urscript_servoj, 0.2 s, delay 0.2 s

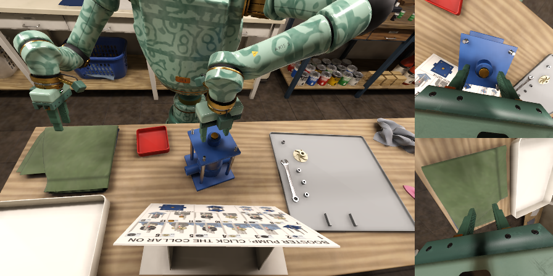R joints 22 35 -9 122 160 141 -134, 445 -316 172, 34 -2 -94, 91 25 33, 38. L joints 115 34 -121 111 123 -79 122, 426 157 215, -1 0 -100, -50 87 1, 62. Torso joints 390. Base. Camera 770 148 660, -59 -2 -81, -14 99 8
servoj([0.3846, 0.6065, -0.1503, 2.1332, 2.7880, 2.4682, -2.3404]) # right
rq_move(167) # right
servoj([2.0149, 0.6003, -2.1113, 1.9379, 2.1492, -1.3830, 2.1290]) # left
rq_move(111) # left
set_torso([0.390])
set_base([0.000, 0.000, 0.0000])

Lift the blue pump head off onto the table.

servoj([1.9666, 0.5941, -2.1246, 1.9349, 2.0817, -1.3439, 2.1363]) # left
set_base([0.000, 0.000, 0.0001])
